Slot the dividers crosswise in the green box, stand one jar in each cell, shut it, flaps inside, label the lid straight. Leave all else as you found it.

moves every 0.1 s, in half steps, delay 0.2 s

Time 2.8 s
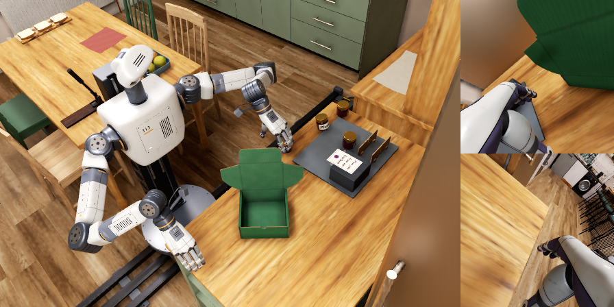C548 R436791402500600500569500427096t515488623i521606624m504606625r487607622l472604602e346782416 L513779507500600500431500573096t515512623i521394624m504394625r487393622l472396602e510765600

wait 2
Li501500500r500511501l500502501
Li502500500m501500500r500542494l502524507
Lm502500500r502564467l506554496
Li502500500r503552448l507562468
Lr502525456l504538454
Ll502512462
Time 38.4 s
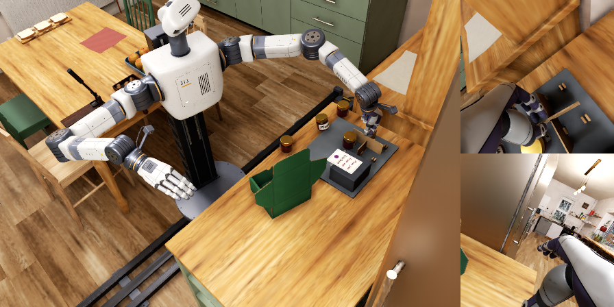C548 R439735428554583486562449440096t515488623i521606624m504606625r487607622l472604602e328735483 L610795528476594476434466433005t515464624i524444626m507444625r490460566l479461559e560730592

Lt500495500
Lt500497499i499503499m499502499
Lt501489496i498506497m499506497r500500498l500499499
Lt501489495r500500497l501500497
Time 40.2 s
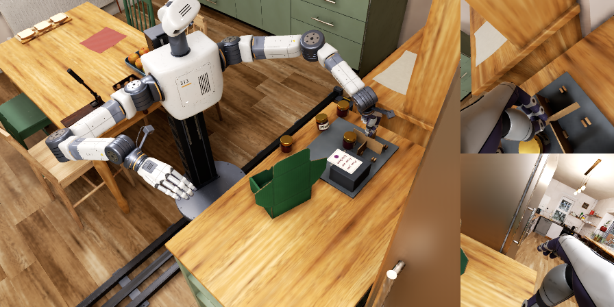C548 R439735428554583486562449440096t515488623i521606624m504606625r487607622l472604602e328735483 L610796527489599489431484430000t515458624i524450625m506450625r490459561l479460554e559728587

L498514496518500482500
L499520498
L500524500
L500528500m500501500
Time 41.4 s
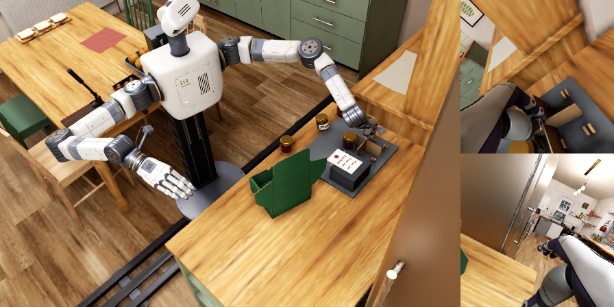C548 R439735428554583486562449440096t515488623i521606624m504606625r487607622l472604602e327735483 L609802527502600501430502429000t516456623i523450625m506452624r490458558l478459552e557731580

L503520501t502480490
L502522499t501483492i498510495m498507496r500499499l500500499
Lt501491496i499506498m498502499r500499498l500499498
Lt502484492i498509496m497506497r500499499l500500499
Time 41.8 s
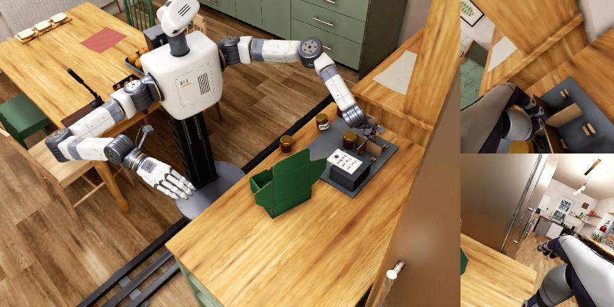C548 R439735428554583486562449440096t515488623i521606624m504606625r487607622l472604602e327735483 L609802527502600501430502429000t516455623i523449626m507452624r490457556l478458551e557732580

Lt503481490i496511495m498508496
L502520504t503482490l500501501
L503516505t503484491i497510496m500505497r500500501
L502498504t502493495i499504498m501498499r500502502l501501502
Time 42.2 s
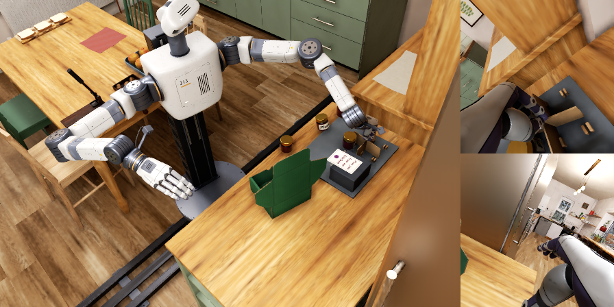C548 R439735428554583486562449440096t515488623i521606624m504606625r487607622l472604602e327735483 L609803526502600501430502429000t515453621i524449625m504455622r490456555l478458550e557732580

L500484504t500509500i502492500m501488502r500504504l501502505
L490478512499500503500t499520502i501484501m501480504r500501506l501502507e505480520
L478480520497500504500t499522503i502485502m501482504r500501505l501501505e508476534
L478494522t499515503i500490501m501488502e508484534
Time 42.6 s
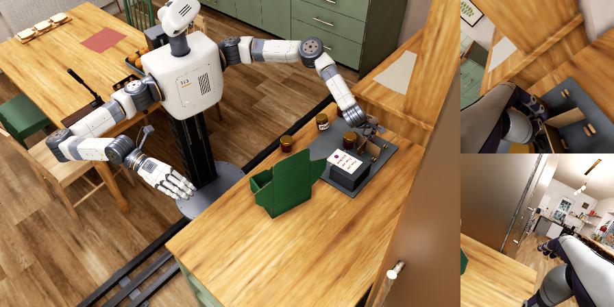C548 R440735428554583486562449440096t515488623i521606624m504606625r487607622l472604602e328735483 L609801527502600501430502429000t516455620i525445625m504450622r490459558l478460553e558731581

L484508517m502495500r500500502l500500502
L493520508t500501501i498500499r500500502l500500502
L496528502t500499500r500500502
L499530498r500500502
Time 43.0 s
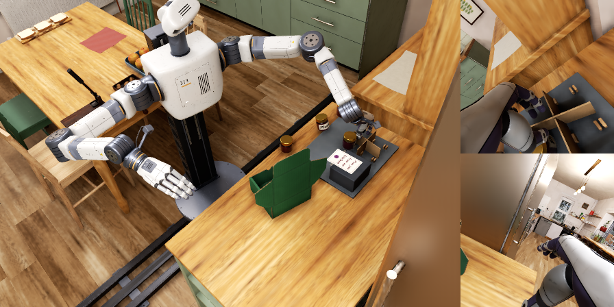C548 R439735428554583486562449440096t515488623i521606624m504606625r487607622l472604602e328735483 L605801531501600500430501429026t515474624i526433627m506434625r490459563l478460558e559728587

L500526500t500499500l501500501
L500516500i500501499m500501500
L500506500t500499501i499501500r500501501
Li499501500
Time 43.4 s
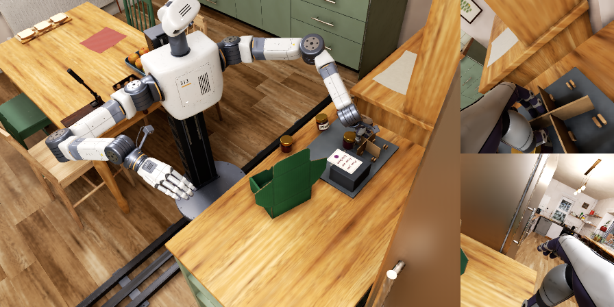C548 R439735428554583486562449440096t515488623i521606624m504606625r487607622l472604602e327735483 L605806531500600500430500429024t515473624i524433626m506434625r490459565l479461559e559731586

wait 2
Lt500495500i500506500m500505500
hold
Lt500495500i500506500m500505500
Lt500495500i500507500m500505500
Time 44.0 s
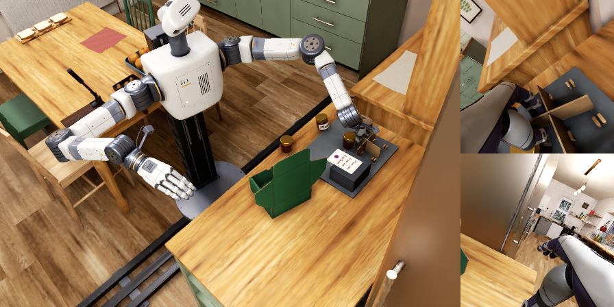C548 R439735428554583486562449440096t515488623i521606624m504606625r487607622l472604602e327735483 L605807531500600500430500429021t515471625i523436626m506436625r490460566l479461560e559731586

Lt500495500i500506500m500505500
Lt500495500i500507500m500505500
Lt500495500i500506499m500505500
Lt500495500i500504499m500505500
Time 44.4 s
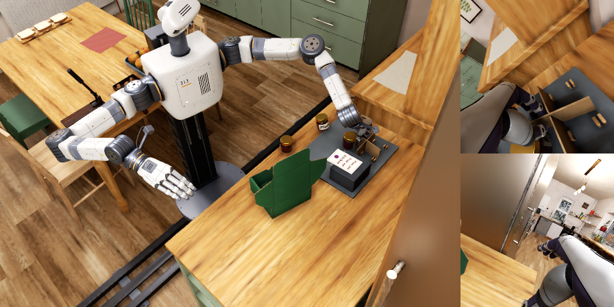C548 R439735428554583486562449440096t515488623i521606624m504606625r487607622l472604602e327735483 L605807531500600500430500429007t515465625i524444626m506442625r490460566l479461560e559731586

Lt500497499i500503499m500501499
Lt501491497i499505499m500503498r500500499l500500499
Lt502486494i498507497m499505496r500500497l500500497
Lt502485494i497508496m499507496
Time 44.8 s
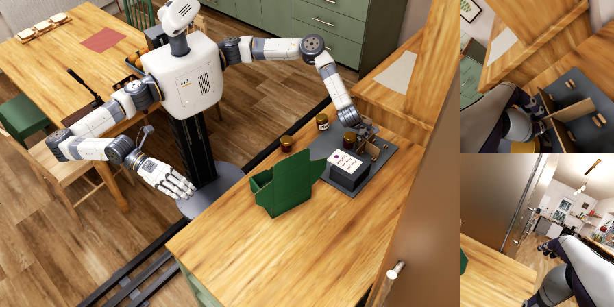C548 R439735428554583486562449440096t515488623i521606624m504606625r487607622l472604602e327735483 L605807531500600500430500429000t515462625i524448626m506445626r490460566l479461560e559731586

Lt502485495i497509497m499508497r500500497
Lt502485495m500507497r500500497l501499498
L501500502l501499498
L504500504r500500497l501499498
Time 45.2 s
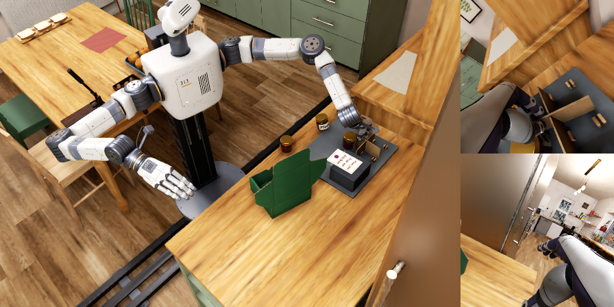C548 R439735428554583486562449440096t515488623i521606624m504606625r487607622l472604602e327735483 L605807531500600500430500429000t515461624i523449626m506446625r490460562l479460556e559731586

L508500507r500500497l500500498
L509500509500490500500
L507500510500482500500r500499497l500500498
hold
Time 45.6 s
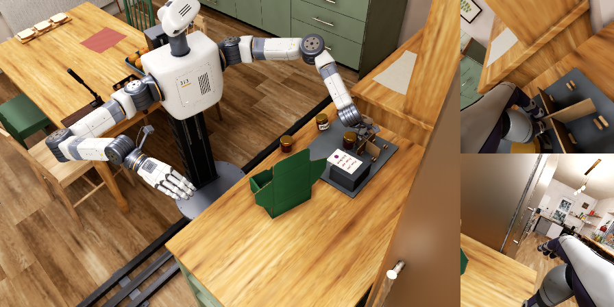C548 R439735428554583486562449440096t515488623i521606624m504606625r487607622l472604602e327735483 L606807532500600500430500428000t515461625i523450626m507447625r490460559l479460554e559731586

hold
Li499507497r500499499l500499498
hold
hold
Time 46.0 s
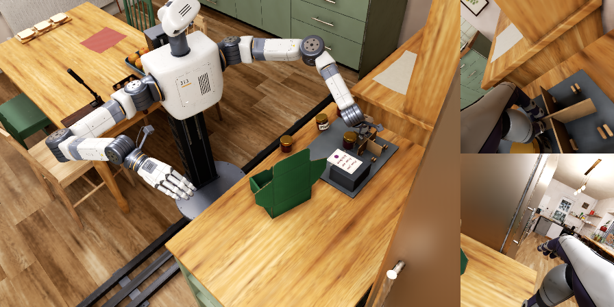C548 R439735428554583486562449440096t515488623i521606624m504606625r487607622l472604602e327735483 L607807533500600500436500423000t515461625i523450626m507447625r490459557l479459552e559732585

L500500500500486500500i498505498r499498499
L497496499500476500500
L497480499500480500500
L500460500e498478496
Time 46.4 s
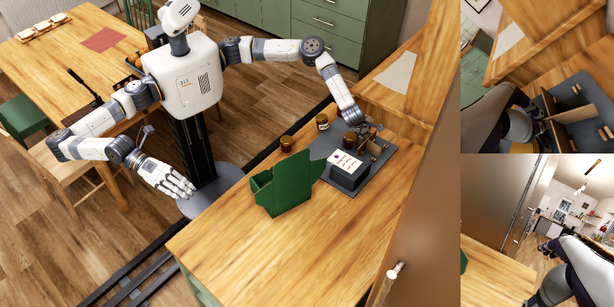C548 R439735428554583486562449440096t515488623i521606624m504606625r487607622l472604602e327735483 L607807533500600500440500420000t514462625i524451625m507446625r490458556l478458551e559732585

L501426502e499460507
L496402500500502500500e498450514
L474396493500512500500
L452414488501524502500
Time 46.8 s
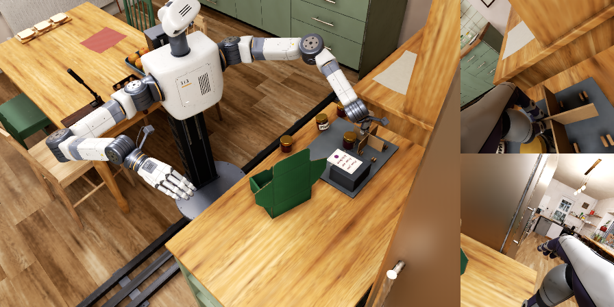C548 R439735428554583486562449440096t515488623i521606624m504606625r487607622l472604602e328735483 L607796533500600500445500416000t514462625i523451625m507447625r490457556l478458551e558729584

L434442484501534502500
L423464480500538500500t504483494
L420478477500540500500e499476525
L420482477501540502500e497476517
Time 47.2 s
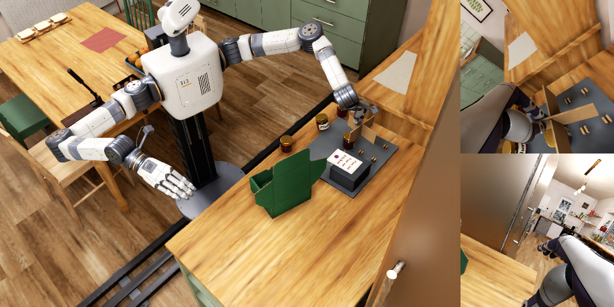C548 R439735428554583486562449440096t515488623i521606624m504606625r487607622l472604602e328735483 L596780530500600500431500428000t514462625i523451625m507447625r490457556l478458551e558720590

L421482479501540502500e497480513
L421480479500540500500e497484513
L422482478500540500500e497486508
L424484477501540502500e496486502
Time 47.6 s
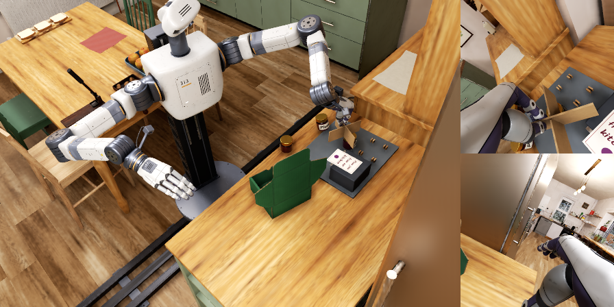C548 R439735428554583486562449440096t515488623i521606624m504606625r487607622l472604602e328735483 L580776526500600500413501450000t514462625i523451625m507447625r490457556l478458551e558715594

L425486475499540503500e495484498
L428488471498540501500
L432490471500538500500
L436494469501540502500
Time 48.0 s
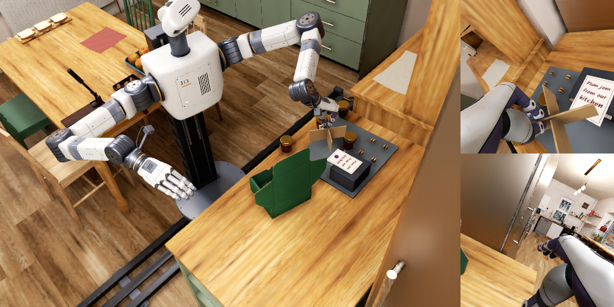C548 R439735428554583486562449440096t515488623i521606624m504606625r487607622l472604602e328735483 L564773521500600500403500476000t514462625i523451625m507447625r490457556l478458551e557712595

L439496467501540502500
L442500464500540500500
L444504463500540500500e492492479
L447506461498540501500e493492481
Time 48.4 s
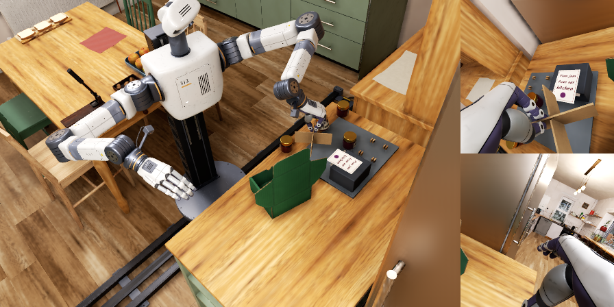C548 R439735428554583486562449440096t515488623i521606624m504606625r487607622l472604602e328735483 L551772514500600501400500504000t514462625i523451625m507447625r490457556l478458551e556710592

L451506459498540501500t504483494i499504499
L455510458498540501500
L458514456500540500500
L460516455500540500500
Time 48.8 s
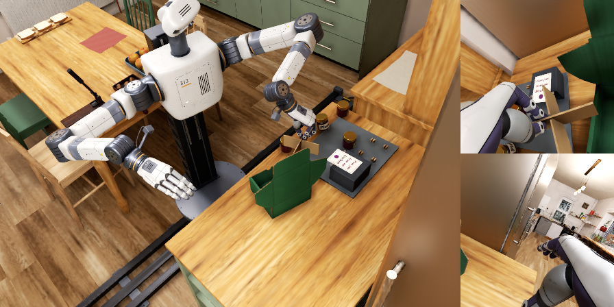C548 R439735428554583486562449440096t515488623i521606624m504606625r487607622l472604602e328735483 L541773506500600500405500532000t515462625i524451625m507447625r490457556l478458551e555709588

L464516453500540500500
L463520452501540502500e495508476
L467520452498540501500e492506475
L467520452498540501500
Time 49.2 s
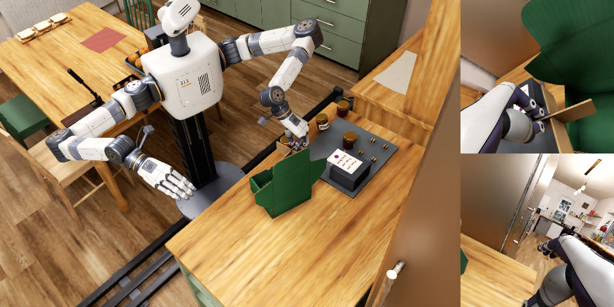C548 R439735428554583486562449440096t515488623i521606624m504606625r487607622l472604602e328735483 L533776497501600501418500557000t515461625i524450626m507447625r490457556l478458551e554711583

L465520452498540501500
L465522452500540500500
L469530455500536500500
L473536460498532501500
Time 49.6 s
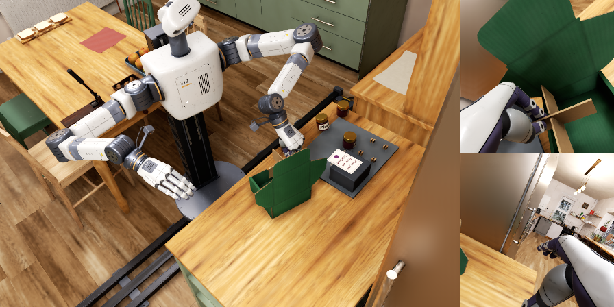C548 R439735428554583486562449440096t515488623i521606624m504606625r487607622l472604602e328735483 L526781487500600500437500578000t515461625i524450626m507447625r490457556l478458551e552713577

L483528475498520501500
hold
L500500500
hold
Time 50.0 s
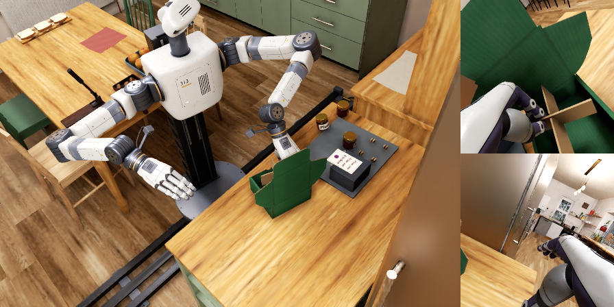C548 R439735428554583486562449440096t515488623i521606624m504606625r487607622l472604602e328735483 L521786480500600500453500588000t515461625i524450626m507447625r490457556l478458551e551718572

hold
L504508498496488502500
L504520496492478502500
L503544496494478501500e496518482
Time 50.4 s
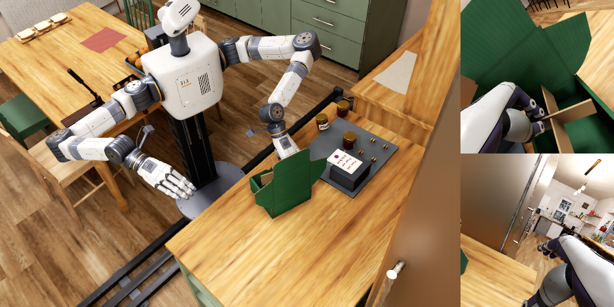C548 R439735428554583486562449440096t515488623i521606624m504606625r487607622l472604602e328735483 L521786480500600500452500588000t515461625i524450626m507447625r490457556l478458551e552718572

L502566499496484502500e497530481
L502582499t504483494e497538479
L500588500
L500568500
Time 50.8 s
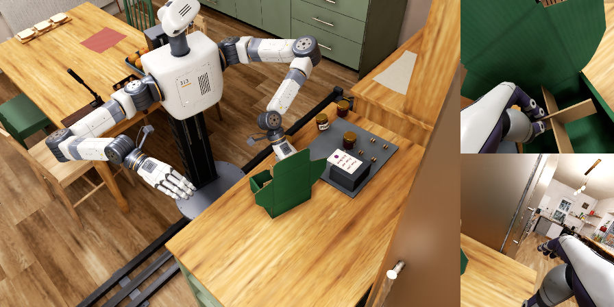C548 R439735428554583486562449440096t515488623i521606624m504606625r487607622l472604602e328735483 L522796480499600496441503581000t515461625i524450626m507447625r490457556l478458551e551722569

L501542502
L500516500
hold
hold
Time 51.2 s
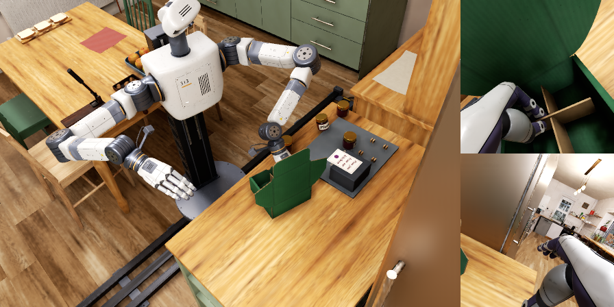C548 R439735428554583486562449440096t515488623i521606624m504606625r487607622l472604602e328735483 L522808480499600496441503581000t515461625i524450626m507447625r490457556l478458551e551729567

hold
Lt503487495i499505498m499505497
Lt501496499i500501500m500502500
Lt500501500i500499500m500499500
Lt500503500i500496501m500497500
Lt500504500i501493502m500494500
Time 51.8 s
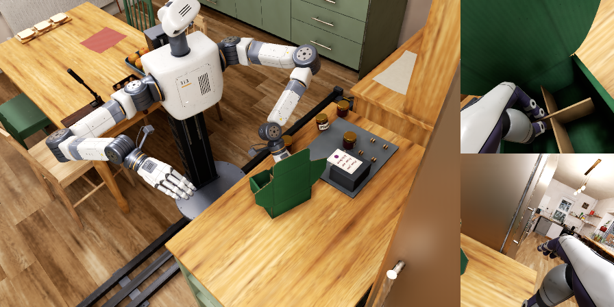C548 R439735428554583486562449440096t515488623i521606624m504606625r487607622l472604602e328735483 L522808480499600496441503580000t515463625i524450626m507446625r490457556l478458551e551730567

Lt500510499i500484500m500489500r500502504l500501504
Li500484498m500492500r500501504l500501503
Lt500504499i499491498r500502507l501502506
Li500497499l500500503
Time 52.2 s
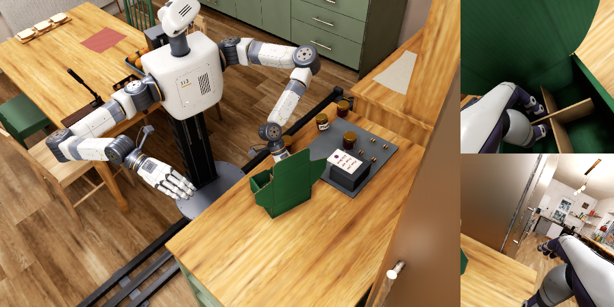C548 R439735428554583486562449440096t515488623i521606624m504606625r487607622l472604602e328735483 L522809480499600496441503581015t515469624i524441627m506438625r490458558l478459552e551730567

Lt500498500r500500504l500500503
L500496500i500501500r500500502l500500502
L500476500r500500502
L503452501
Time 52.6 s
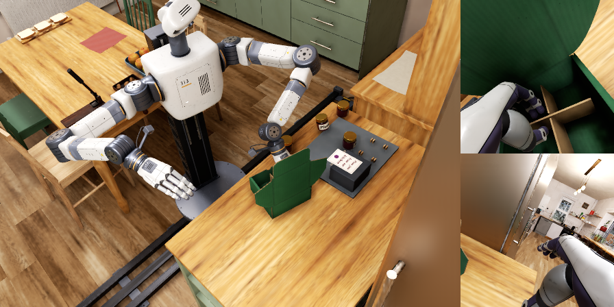C548 R439735428554583486562449440096t515488623i521606624m504606625r487607622l472604602e328735483 L522809480499600496441503581021t515471624i524435625m506436625r490459564l478460557e551730567

L507422505r500500502l501500501e503452521
L519410515500504500500
L545430538500512500500
L572470560502518499500l500501501
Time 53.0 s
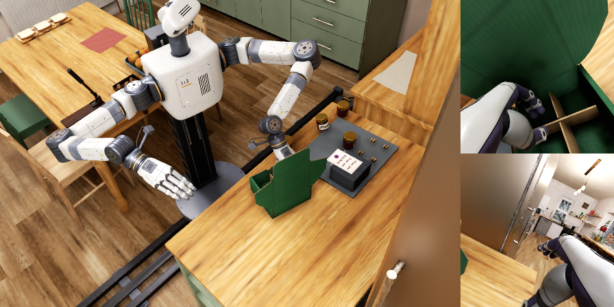C548 R439735428554583486562449440096t515488623i521606624m504606625r487607622l472604602e328735483 L523797480499600495441503581020t515470624i524435625m506436625r490459566l478460559e551725569

L589496572502520499500e540504612
L592502573500522500500e530506610
L590504574500522500500e523508614
L590506574502522499500e516516608
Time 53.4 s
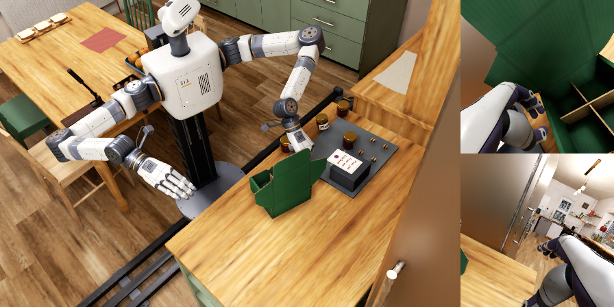C548 R440735428554583486562449440096t515488623i521606624m504606625r487607622l472604602e327735483 L537791492499600496451503587020t515470624i524435625m506436625r490459566l478461560e558721586

L588506575502522499500e508520603
L587506577502522499500e502520599
L585506583502524499500e497524597
L578504586502524499500e491524591
